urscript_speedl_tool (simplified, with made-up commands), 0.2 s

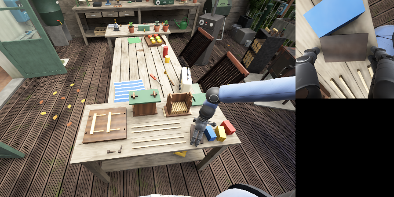R 341 843 449, 2 100 0, -37 1 -93, 152, tips 0 -88 177, 15 87 178, -15 87 178. Base. Camera 863, 0 73 68, 100 0 0

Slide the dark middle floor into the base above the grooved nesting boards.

speedl(in_tool([-0.008, -0.001, 0.014, 0.00, -0.01, -0.06]), a=5)
rq_move(2)
set_thumb([0.000, 0.000, 0.000])
set_index([0.000, 0.000, 0.000])
set_middle([0.000, 0.000, 0.000])
set_base([0.000, 0.000, 0.00])
